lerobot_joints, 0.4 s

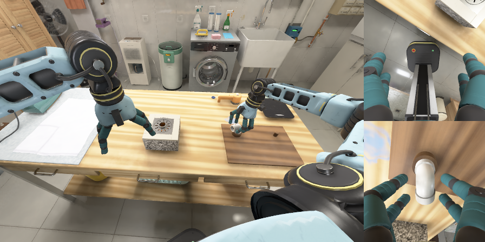R joints 47 88 -61 88 -79 74 7, 410 -494 74, 4 21 -98, -98 18 0, 48, tips 19 -32 131, 19 32 131, -19 33 131, -19 -32 131. L joints 105 15 -85 94 -75 97 -10, 412 -14 276, 0 0 -100, 0 -100 0, 112, tips 19 66 131, 19 -66 131, -19 -66 131, -19 66 131. Torso joints 691. Base. Camera 125 -39 592, 62 -31 -72, -46 -89 0
{"right_j1.pos": 46.6, "right_j2.pos": 87.9, "right_j3.pos": -60.6, "right_j4.pos": 88.2, "right_j5.pos": -78.8, "right_j6.pos": 74.1, "right_j7.pos": 7.5, "right_grip.pos": 43, "right_thumb_x.pos": 18.6, "right_thumb_y.pos": -32.1, "right_thumb_z.pos": 130.9, "right_index_x.pos": 18.6, "right_index_y.pos": 32.3, "right_index_z.pos": 130.9, "right_middle_x.pos": -18.6, "right_middle_y.pos": 32.6, "right_middle_z.pos": 131.2, "right_ring_x.pos": -18.6, "right_ring_y.pos": -32.0, "right_ring_z.pos": 131.1, "left_j1.pos": 105.1, "left_j2.pos": 15.0, "left_j3.pos": -85.4, "left_j4.pos": 93.9, "left_j5.pos": -74.8, "left_j6.pos": 97.3, "left_j7.pos": -9.6, "left_grip.pos": 100, "left_thumb_x.pos": 18.6, "left_thumb_y.pos": 66.1, "left_thumb_z.pos": 131.0, "left_index_x.pos": 18.6, "left_index_y.pos": -66.1, "left_index_z.pos": 131.1, "left_middle_x.pos": -18.6, "left_middle_y.pos": -66.1, "left_middle_z.pos": 131.0, "left_ring_x.pos": -18.6, "left_ring_y.pos": 66.1, "left_ring_z.pos": 131.0, "t1.pos": 690.8, "forward.pos": 0.0, "left.pos": 0.0, "turn_left.pos": 0.0}

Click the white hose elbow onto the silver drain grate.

{"right_j1.pos": 46.0, "right_j2.pos": 87.6, "right_j3.pos": -61.0, "right_j4.pos": 88.0, "right_j5.pos": -79.1, "right_j6.pos": 72.9, "right_j7.pos": 7.4, "right_grip.pos": 43, "right_thumb_x.pos": 19.1, "right_thumb_y.pos": -32.6, "right_thumb_z.pos": 130.6, "right_index_x.pos": 18.6, "right_index_y.pos": 32.2, "right_index_z.pos": 130.9, "right_middle_x.pos": -18.6, "right_middle_y.pos": 32.5, "right_middle_z.pos": 131.3, "right_ring_x.pos": -18.6, "right_ring_y.pos": -31.7, "right_ring_z.pos": 131.1, "left_j1.pos": 105.1, "left_j2.pos": 15.1, "left_j3.pos": -85.4, "left_j4.pos": 94.0, "left_j5.pos": -74.8, "left_j6.pos": 97.3, "left_j7.pos": -9.6, "left_grip.pos": 100, "left_thumb_x.pos": 18.6, "left_thumb_y.pos": 66.1, "left_thumb_z.pos": 131.0, "left_index_x.pos": 18.6, "left_index_y.pos": -66.1, "left_index_z.pos": 131.1, "left_middle_x.pos": -18.6, "left_middle_y.pos": -66.1, "left_middle_z.pos": 131.0, "left_ring_x.pos": -18.6, "left_ring_y.pos": 66.1, "left_ring_z.pos": 131.0, "t1.pos": 690.8, "forward.pos": 0.1, "left.pos": 0.0, "turn_left.pos": 0.0}
